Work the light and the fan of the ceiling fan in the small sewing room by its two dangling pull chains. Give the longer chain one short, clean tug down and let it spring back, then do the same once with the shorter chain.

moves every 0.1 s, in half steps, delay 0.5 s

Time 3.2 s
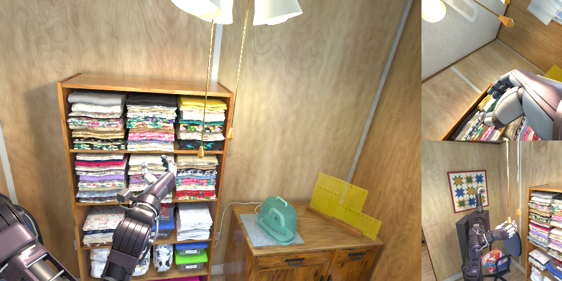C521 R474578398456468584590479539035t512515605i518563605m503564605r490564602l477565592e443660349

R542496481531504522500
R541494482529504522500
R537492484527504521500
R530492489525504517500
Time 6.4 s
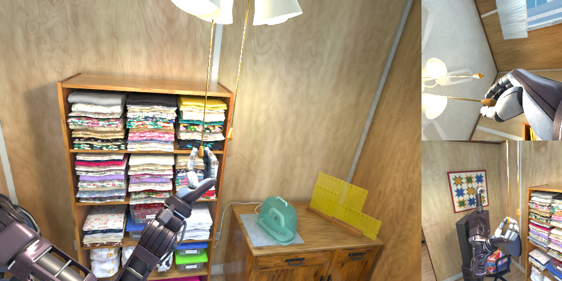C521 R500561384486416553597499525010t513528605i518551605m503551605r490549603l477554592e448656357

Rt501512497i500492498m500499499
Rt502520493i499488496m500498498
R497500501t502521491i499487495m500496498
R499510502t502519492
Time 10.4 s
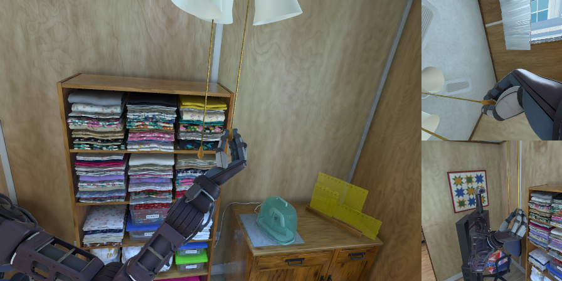C521 R516549384492419558599500514002t513530604i519546606m504544604r489540603l477542592e455638355

R501522506
R502526508
R502528508t504515494i498488495m500496497
Rt501505498i500496498m500499499
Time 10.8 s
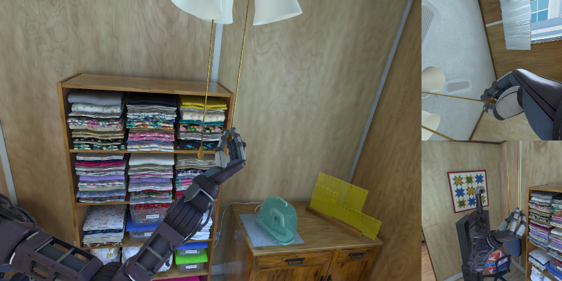C521 R516548384492419558599500514000t511533604i522545606m503545605r489540602l477541592e455638355

R501508506t500499500i501500500m500501500r500501500l500501500
R501502506t499497500i501502500m500504501r500504500l500503500
R500498500t499497499i500502499m500506500r500506500l499505500
Rt501485500i499517499m500516500r500521500l500519500
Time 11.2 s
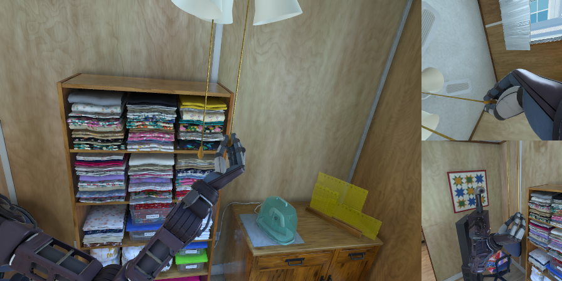C521 R516553383492419558599500513001t510533604i518548607m503545605r489540602l477541592e454642356

Rt502485501i499514499l500518500
Rt502490501m500510500r501512499l500514500
Rr500506500l500508499
Rt501499500
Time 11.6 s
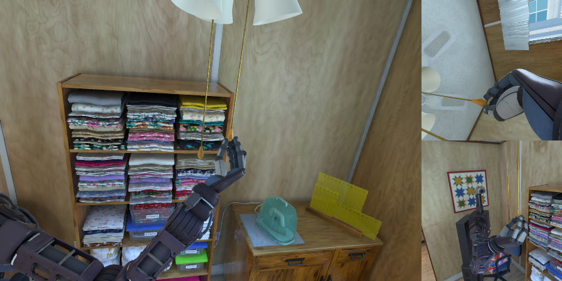C521 R517554384492419558599500514008t510529604i519550607m503549605r489543602l477544592e454642357

hold
Ri500499500r500501500
Rt500497500i500502500m500503500r500503500l500503500
R497504498t500485500i500514500m500515500r500514500l500513499
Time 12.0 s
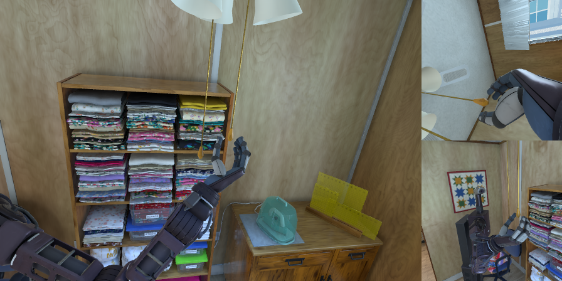C521 R516553384492419558599500514035t512516605i518564606m503563605r490561602l476563592e454642357

R496512492t500474499i500523500m500526500r500526500l500521495
R494528484l500517494
R490542476i500511498
R477560474l500503498
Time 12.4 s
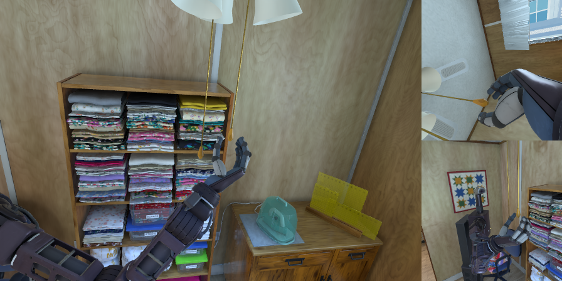C521 R516553384492419558599500514036t512515604i518564606m503564605r489564603l476566591e454642357

R460574477
R445582489l500501500
R432580500
R427574511
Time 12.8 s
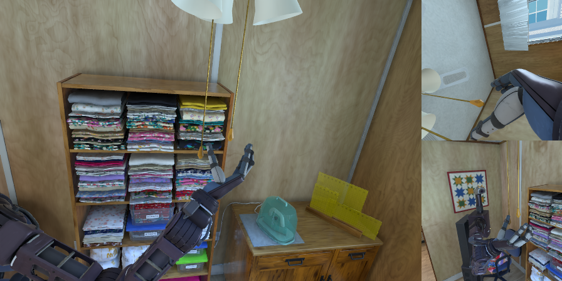C521 R516559381492419558599500514081t512490603i518586605m503589606r489589603l476586586e453647357

R425568517
R432556518
R444542518
R460528516
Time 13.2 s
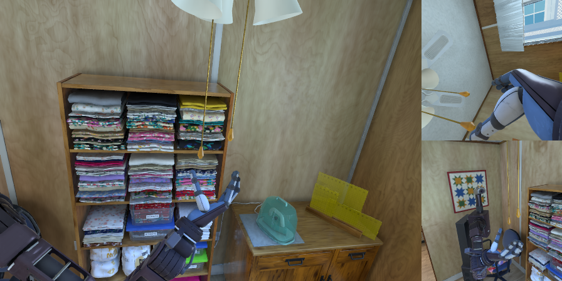C521 R506576377492419558599500513081t512489603i518589604m503590605r489590603l476588585e443664358

R473518511
R485508507
hold
hold
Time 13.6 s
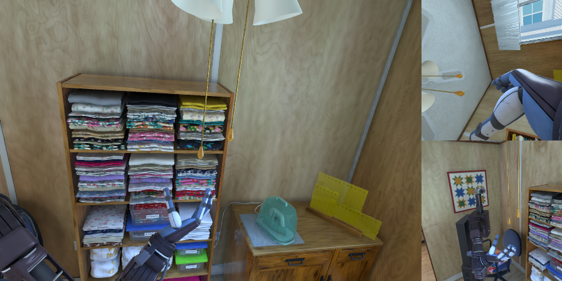C521 R491589381493419558599500513081t512489603i518589604m503590605r489590603l476588586e431677361

hold
hold
hold
hold
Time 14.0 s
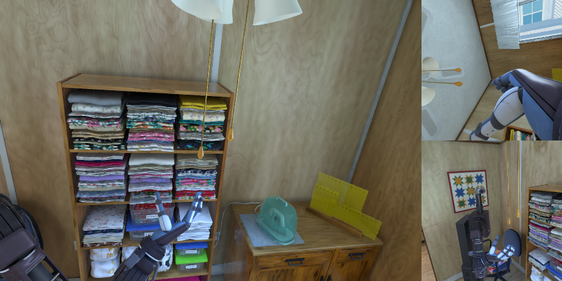C521 R489591382492419558599500513081t512489603i518589604m503590605r489590603l476588586e428680362

hold
hold
hold
hold
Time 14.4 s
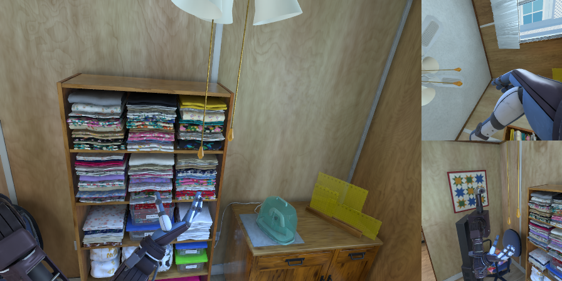C521 R489591382492419558599500514081t512489603i518589604m503590605r489590603l476588586e428680362

hold
hold
hold
hold
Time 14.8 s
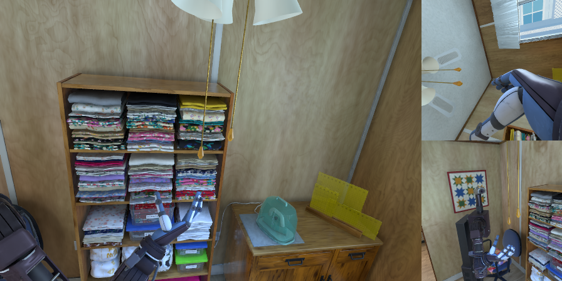C521 R489591382492419558599500514081t512489603i518589604m503590605r489590603l476588586e428680362

hold
hold
hold
hold
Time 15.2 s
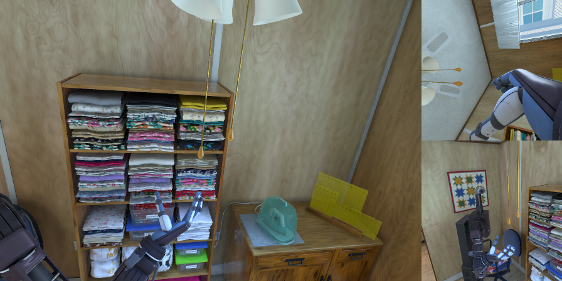C521 R489591382492419558599500514081t512489603i518589604m503590605r489590603l476588586e428680362

hold
hold
hold
hold
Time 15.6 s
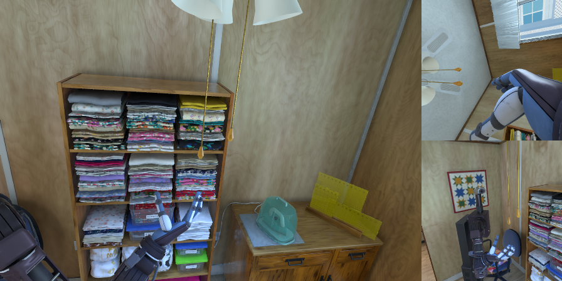C521 R489591382492419558599500514081t512489603i518589604m503590605r489590603l476588586e428680362

hold
hold
hold
hold
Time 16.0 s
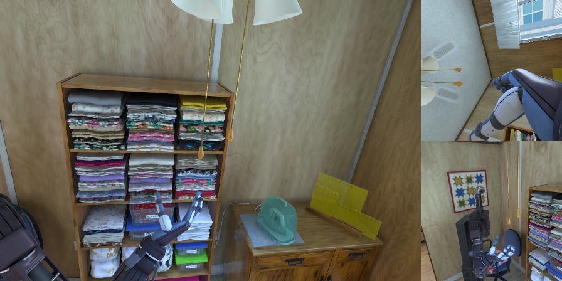C521 R489591382492419558599500514081t512489603i518589604m503590605r489590603l476588586e428680362

hold
hold
hold
hold
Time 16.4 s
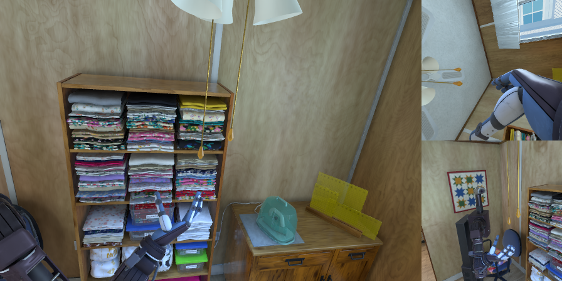C521 R489591382492419558599500514081t512489603i518589604m503590605r489590603l476588586e428680362

done
